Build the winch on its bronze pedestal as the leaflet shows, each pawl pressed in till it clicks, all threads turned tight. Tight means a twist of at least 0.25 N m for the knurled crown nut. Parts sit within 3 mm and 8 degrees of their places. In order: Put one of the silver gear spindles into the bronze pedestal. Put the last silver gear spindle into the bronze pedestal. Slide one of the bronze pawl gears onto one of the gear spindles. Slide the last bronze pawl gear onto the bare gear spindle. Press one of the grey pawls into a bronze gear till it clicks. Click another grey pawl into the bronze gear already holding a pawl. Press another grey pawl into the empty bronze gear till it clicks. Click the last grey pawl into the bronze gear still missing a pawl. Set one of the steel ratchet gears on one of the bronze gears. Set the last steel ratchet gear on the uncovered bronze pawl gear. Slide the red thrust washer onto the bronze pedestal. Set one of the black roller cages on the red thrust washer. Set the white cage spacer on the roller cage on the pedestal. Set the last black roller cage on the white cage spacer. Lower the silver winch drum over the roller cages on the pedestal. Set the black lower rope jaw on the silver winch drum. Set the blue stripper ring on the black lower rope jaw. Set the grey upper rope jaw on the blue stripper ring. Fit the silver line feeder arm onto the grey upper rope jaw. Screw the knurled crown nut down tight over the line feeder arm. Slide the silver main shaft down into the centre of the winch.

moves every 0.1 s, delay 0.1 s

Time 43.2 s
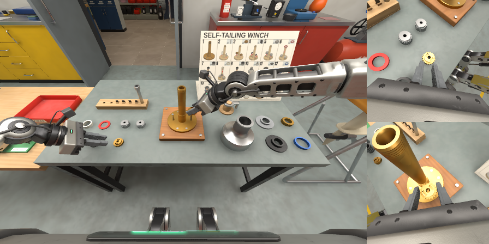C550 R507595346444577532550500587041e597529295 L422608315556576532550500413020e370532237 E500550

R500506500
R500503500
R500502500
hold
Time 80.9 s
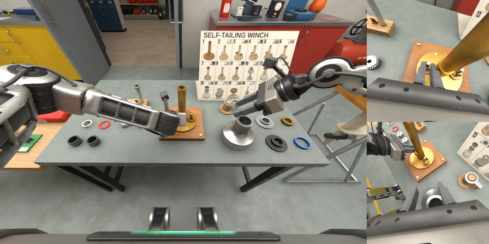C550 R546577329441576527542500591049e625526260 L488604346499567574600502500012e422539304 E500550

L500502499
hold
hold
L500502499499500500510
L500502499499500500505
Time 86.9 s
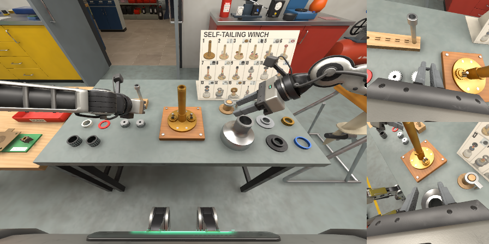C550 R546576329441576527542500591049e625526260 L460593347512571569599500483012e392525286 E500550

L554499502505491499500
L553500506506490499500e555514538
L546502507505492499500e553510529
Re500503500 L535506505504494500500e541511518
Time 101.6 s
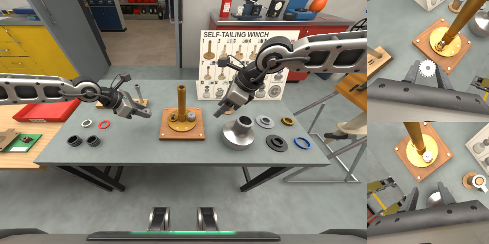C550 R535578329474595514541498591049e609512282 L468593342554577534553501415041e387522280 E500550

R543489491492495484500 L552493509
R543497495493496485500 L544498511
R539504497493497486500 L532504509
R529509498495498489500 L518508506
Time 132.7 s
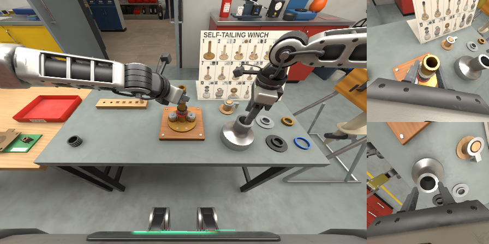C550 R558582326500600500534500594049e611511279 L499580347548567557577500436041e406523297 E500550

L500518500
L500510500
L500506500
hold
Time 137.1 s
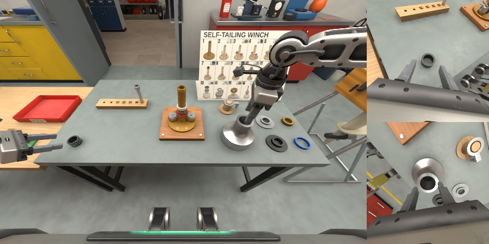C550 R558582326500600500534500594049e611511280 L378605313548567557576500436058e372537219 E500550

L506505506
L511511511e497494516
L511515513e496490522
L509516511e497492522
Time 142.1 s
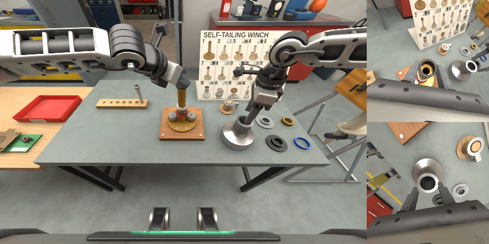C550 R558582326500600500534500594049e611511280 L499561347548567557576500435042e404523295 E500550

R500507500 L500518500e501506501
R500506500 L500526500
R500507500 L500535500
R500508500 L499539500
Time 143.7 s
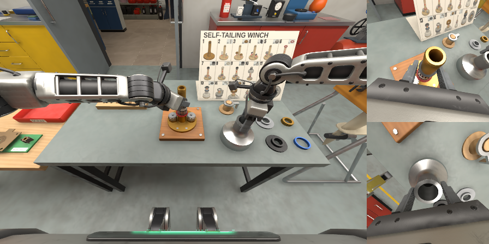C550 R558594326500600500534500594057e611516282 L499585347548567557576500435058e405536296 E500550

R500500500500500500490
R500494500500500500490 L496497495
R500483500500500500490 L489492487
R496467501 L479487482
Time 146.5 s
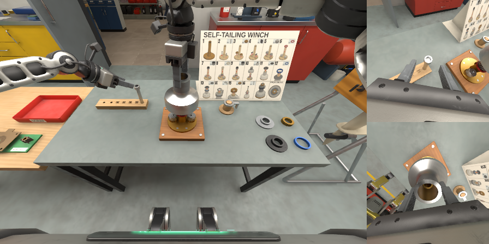C550 R498562346500600500534500594058e556502303 L438579372548567557576500435058e383531275 E500550

R501511499
R500505500e499500500
R500501500e498497499
R500499500
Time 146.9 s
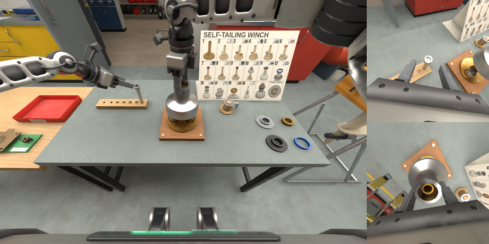C550 R498568346500600500534500594058e556504304 L438579372548567557576500435058e383531275 E500550

hold
hold
R499501500
R499505500
R499512499
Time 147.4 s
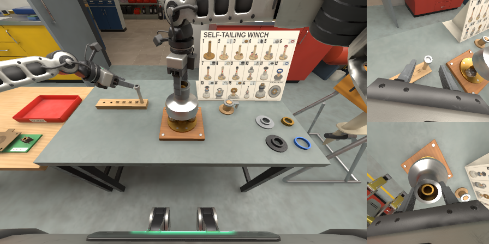C550 R498569346500600500534500594058e556505304 L438579372548567557576500435058e383531275 E500550

R500517499
R500525500
R500530500
R500525499
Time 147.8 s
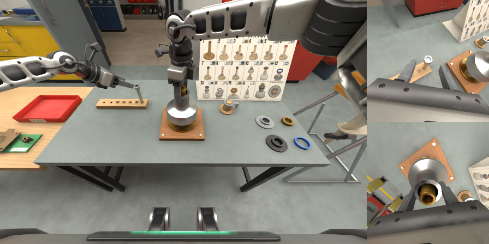C550 R498579346500600500534500594058e556509305 L438579372548567557576500435058e383531275 E500550

R500515499
R500507500
R500503500
R500501500
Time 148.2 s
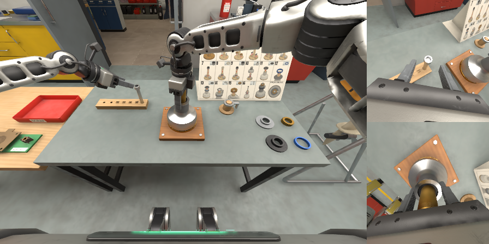C550 R498586346500600500534500594058e556513306 L438579372548567557576500435058e383531275 E500550

hold
hold
R500502500500500500514
hold
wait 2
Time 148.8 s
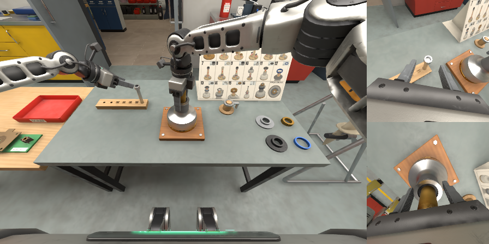C550 R498586346499600500534500594072e556513306 L438579372548567557576500435058e383531275 E500550

R500494499
R500483499
R500469500
R500456500
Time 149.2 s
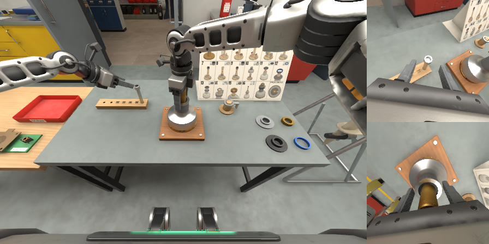C550 R498583346499600500534500594072e556512306 L438579372548567557576500435058e383531275 E500550

R502453500
R506459499
R513473496
R523489493
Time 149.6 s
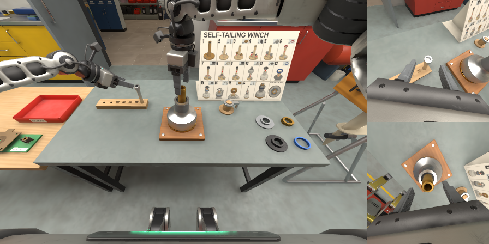C550 R499564346499600500534500594072e558503303 L438579372548567557576500435058e383531275 E500550

R534503491e534493493
R543513489e541497491
R547518487e544501489
R548520487
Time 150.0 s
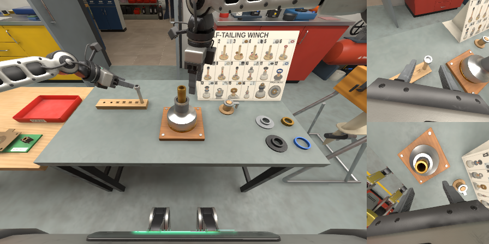C550 R513564342500600501534500594072e572500300 L438579372548567557576500435058e383531275 E500550

R547519488
R547519487
R547519487
R548519487
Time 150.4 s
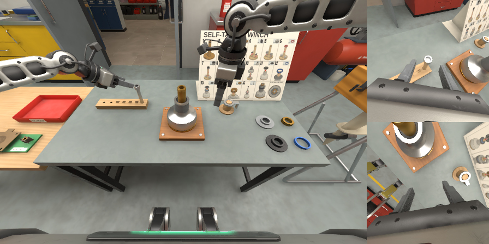C550 R534572336499600501534500594072e591503294 L438579372548567557576500435058e383531275 E500550

R547518487e534509477
R547519487
R547518487
R548519487
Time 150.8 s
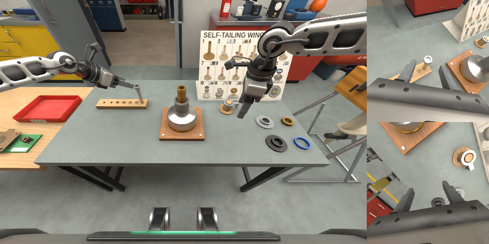C550 R555581331499600501534500594072e607508283 L438579372548567557576500435058e383531275 E500550

R547519488
R547519487e525522469
R547519487
R548519487
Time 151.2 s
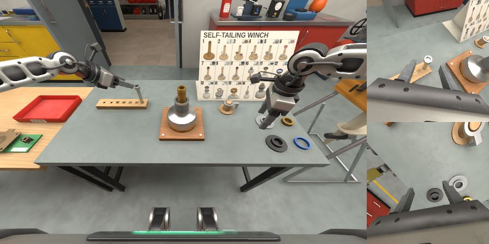C550 R575589325499600500534500594072e619517270 L438579372548567557576500435058e383531275 E500550

R545520488e515521471
R541523489e510517477
R532524492e506510484
R518523496
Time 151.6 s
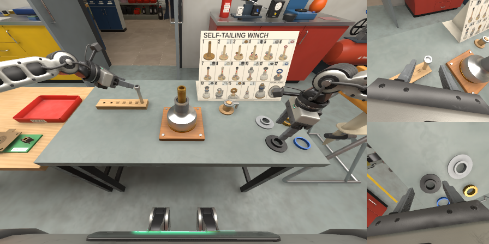C550 R597600319499600500534500594072e627526256 L438579372548567557576500435058e383532275 E500550

R508519498
R503512499
R501507500
R500504500
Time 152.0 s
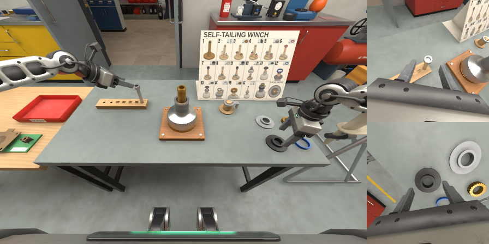C550 R600606318499600500534500594072e627527256 L438579372548567557576500435058e383531275 E500550

R500502500
R500501500
hold
hold
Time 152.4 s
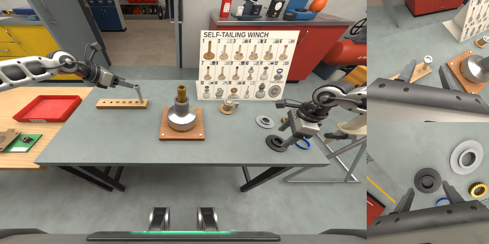C550 R600607318500600500534500594072e627527256 L438579372548567557576500435058e383531275 E500550

R500509500
R500518499
R500519499e499507505
R500515500
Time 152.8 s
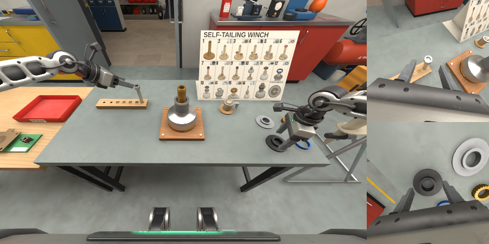C550 R600612318500600500534500594072e626528257 L438579372548567557576500435058e383531275 E500550

R500509500
R500505500
hold
hold
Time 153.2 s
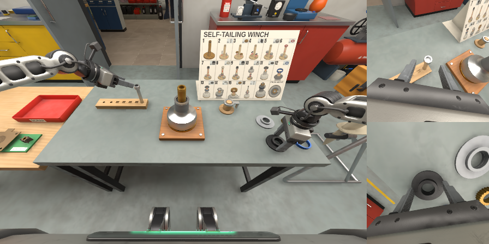C550 R601616318500600500534500594072e626529258 L438579372548567557576500435058e383531275 E500550

hold
R500500500500500500460
R500500500500500500460
R500500500500500500460
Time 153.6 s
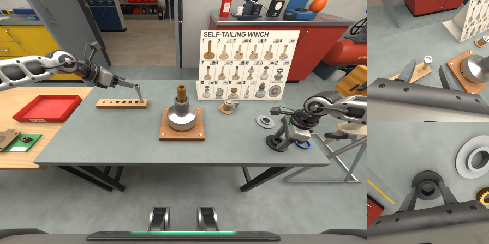C550 R601616318500600500534500594046e626529258 L438579372548567557576500435058e383531275 E500550

R500500500500500500490
R499493500500500500490
R499482501500500500490
R492470503
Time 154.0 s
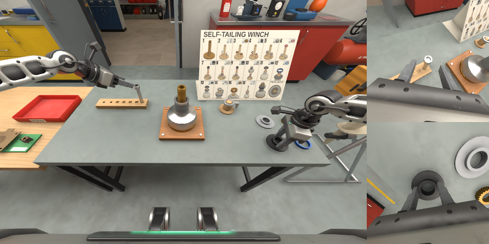C550 R600614318500600500534500594046e626529258 L438579372548567557576500435058e383531275 E500550

R482463505
R470462508
R461466510
R456470512
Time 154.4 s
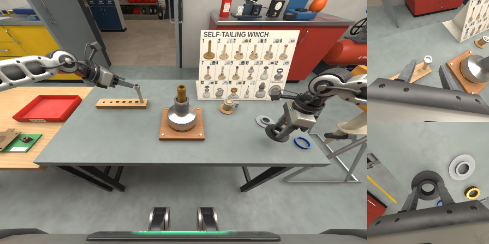C550 R591598321500600500534500594046e626526259 L438579372548567557576500435058e383531275 E500550

R455471512
R455471512e482482530
R455471512
R456471513
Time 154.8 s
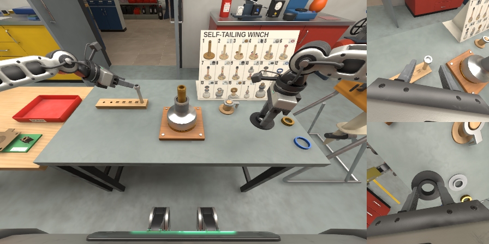C550 R571585326500600500534500594046e619520271 L438579372548567557576500435058e383531275 E500550

R456471512
R455471512
R455471512
R455472513
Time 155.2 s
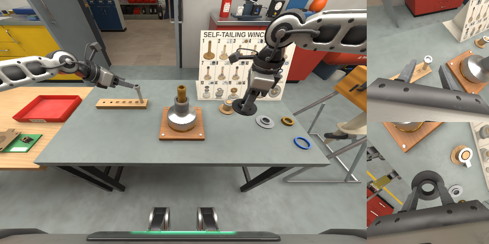C550 R551573331500600500534500594046e608513284 L438579372548567557576500435058e383531275 E500550

R454474513e463482523
R452477513
R451480513
R450485514
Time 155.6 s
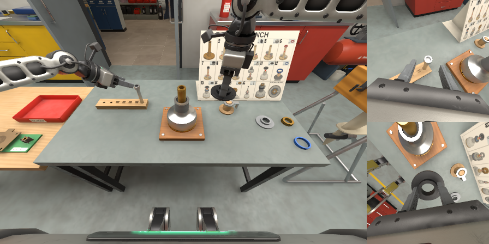C550 R528561338500600500534500594046e587505296 L438579372548567557576500435058e383531275 E500550

R449489514
R449492514
R451495514
R460501511
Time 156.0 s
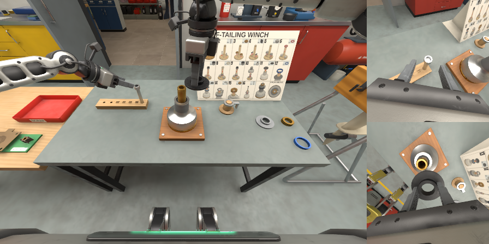C550 R508557343500600500534500594046e571504302 L438579372548567557576500435058e383531275 E500550

R474508508
R487511505
R495511502
R499508500
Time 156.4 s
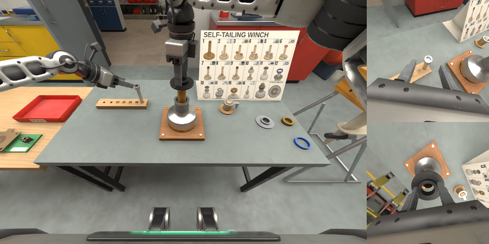C550 R498560346500600500534500594046e557506304 L438579372548567557576500435058e383531275 E500550

R500505500
hold
R501501500
hold
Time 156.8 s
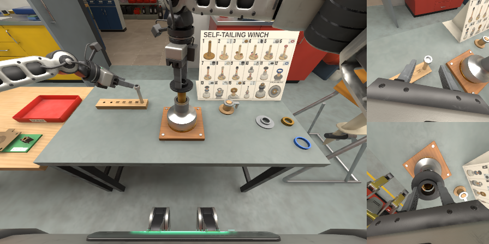C550 R498562346500600500534500594046e558507305 L438579372548567557576500435058e383531275 E500550

R500500500
hold
R499502500
R499505500
R500509500
